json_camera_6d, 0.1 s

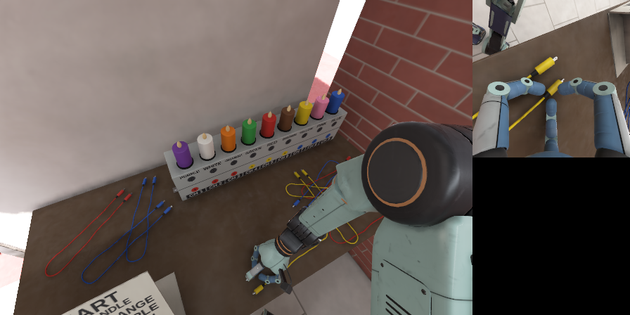R 58 369 609, -49 76 42, -81 -58 9, 23, tips 0 -19 132, 17 10 132, -17 10 132. Base. Head 30 51. Camera 714, 0 -63 -78
{"arm": {"position": [0.058, 0.369, 0.609], "rotation": [-0.309, 0.303, -0.901, -0.813, -0.576, 0.086], "gripper": 0.023, "thumb": [0.000, -0.019, 0.132], "index": [0.017, 0.010, 0.132], "middle": [-0.017, 0.010, 0.132]}, "base": [0.000, 0.000, 0.000], "head": [0.530, 0.890]}

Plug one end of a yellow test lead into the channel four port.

{"arm": {"position": [0.057, 0.371, 0.611], "rotation": [-0.307, 0.301, -0.903, -0.809, -0.582, 0.081], "gripper": 0.014, "thumb": [0.000, -0.014, 0.133], "index": [0.013, 0.007, 0.132], "middle": [-0.013, 0.008, 0.132]}, "base": [0.000, 0.000, 0.000], "head": [0.530, 0.890]}
